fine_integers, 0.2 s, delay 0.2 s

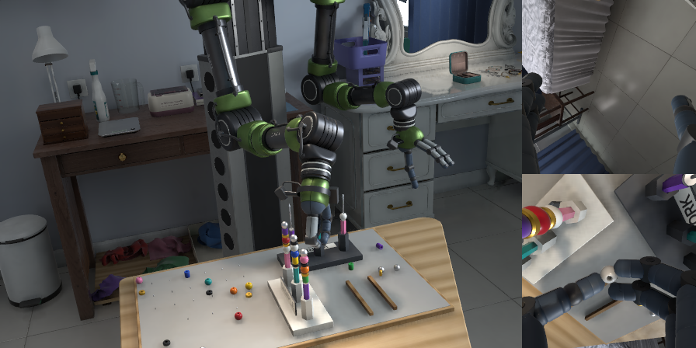R 572 -307 102, 1 0 -100, -59 81 -1, 5, tips 0 -13 128, 12 13 131, -12 6 129. L 438 224 68, 66 0 -76, -75 6 -65, 126, tips 0 75 145, 12 -74 147, -12 -74 147. Base. Camera 1346 -957 670, -77 52 -37, 59 81 -9
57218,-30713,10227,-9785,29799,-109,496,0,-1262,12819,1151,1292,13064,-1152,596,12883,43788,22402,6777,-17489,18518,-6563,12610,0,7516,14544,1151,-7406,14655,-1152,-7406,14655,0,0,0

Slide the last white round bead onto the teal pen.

52151,-25001,17699,-10994,29449,-57,0,0,-963,12690,1152,951,12893,-1152,613,12842,43796,22403,6773,-17479,18515,-6558,12610,0,7520,14542,1151,-7410,14652,-1152,-7410,14652,3,-10,-1
